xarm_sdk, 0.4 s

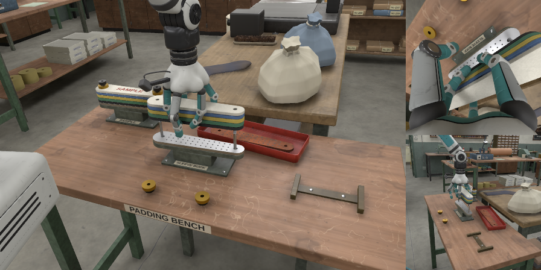R 549 -202 941, -1 1 -100, 97 -25 -1, 105, tips 0 -55 147, 25 -9 151, 37 52 149, -37 51 149, -11 -6 148. Base. Camera -136 -369 1333, 83 17 -53, 16 -99 -6
arm.set_servo_cartesian([549.1, -201.5, 940.9, -179.4, -0.2, 75.4])
arm.set_gripper_position(565)
arm.move_thumb(0.0, -55.1, 147.0)
arm.move_index(24.9, -9.1, 151.1)
arm.move_middle(36.8, 52.0, 149.0)
arm.move_ring(-36.8, 50.9, 149.3)
arm.move_little(-11.1, -6.3, 148.0)
base.move(0.0, 0.0, 0.0)

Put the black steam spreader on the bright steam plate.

arm.set_servo_cartesian([549.2, -202.1, 933.8, -179.5, -0.2, 75.4])
arm.set_gripper_position(484)
arm.move_thumb(0.0, -54.9, 147.0)
arm.move_index(23.7, -5.4, 150.4)
arm.move_middle(34.5, 46.5, 149.0)
arm.move_ring(-33.9, 45.0, 149.5)
arm.move_little(-9.5, -1.0, 147.0)
base.move(0.1, 0.0, 0.0)
